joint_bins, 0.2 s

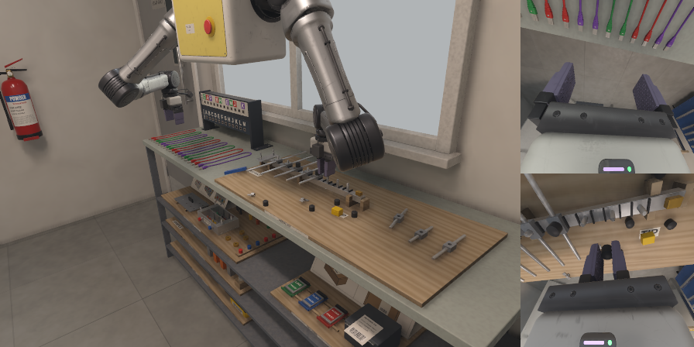R joints -11 38 -44 127 17 -92 55, 200 -188 914, 0 0 -100, -2 -100 0, 17. L joints -51 17 54 117 48 -90 -33, 39 569 991, 0 0 -100, 0 -100 0, 94. Torso joints 558. Base. Camera -559 -888 1337, 54 75 -38, 80 -60 -6

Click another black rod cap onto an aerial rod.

142 103 118 121 119 109 130 0 128 128 128 128 128 128 128 255 128 128 128 128
